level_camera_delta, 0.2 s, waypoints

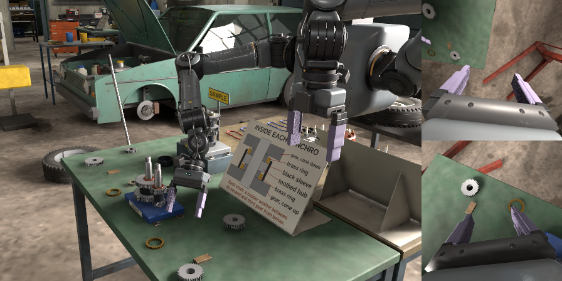R -73 615 1080, -19 82 -54, -94 0 33, 83. L 208 286 764, 0 100 0, 56 0 -83, 94. Base. Camera 732, 0 34 94, 100 -1 0

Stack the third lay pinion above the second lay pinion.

R508511452497483501500 L500500500500500500500 B500500500
